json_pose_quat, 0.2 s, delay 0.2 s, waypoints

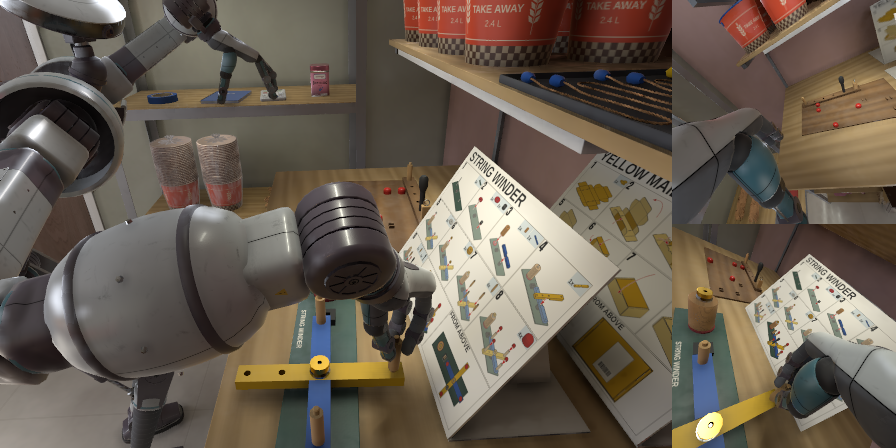R 503 -785 998, 0 0 -100, 94 34 0, 5, tips 22 46 153, 34 70 154, 9 71 154. L 508 15 1203, 0 0 -100, -100 0 0, 119, tips 21 14 152, 30 -130 154, 6 -130 154. Camera 270 -1134 1406, 35 81 -47, 91 -41 -2
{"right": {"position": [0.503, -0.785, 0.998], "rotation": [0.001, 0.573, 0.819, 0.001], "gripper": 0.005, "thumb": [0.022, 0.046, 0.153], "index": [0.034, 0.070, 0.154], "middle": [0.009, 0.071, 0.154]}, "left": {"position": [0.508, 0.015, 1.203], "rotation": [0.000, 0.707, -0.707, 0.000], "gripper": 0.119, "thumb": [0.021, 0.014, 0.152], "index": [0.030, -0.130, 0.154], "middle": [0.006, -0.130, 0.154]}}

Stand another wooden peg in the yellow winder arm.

{"right": {"position": [0.502, -0.784, 0.993], "rotation": [-0.002, 0.576, 0.817, 0.003], "gripper": 0.000, "thumb": [0.021, 0.056, 0.150], "index": [0.033, 0.066, 0.152], "middle": [0.008, 0.064, 0.151]}}
